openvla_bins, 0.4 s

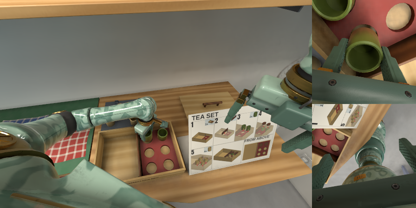R 231 62 283, -1 67 74, 80 46 -40, 110. L -45 153 628, -1 68 74, -55 61 -57, 52. Base. Head 25 48. Camera 641, 0 -67 -74

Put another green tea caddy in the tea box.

128 128 128 128 128 128 255 128 131 132 128 128 128 109 128 128 128 128 128
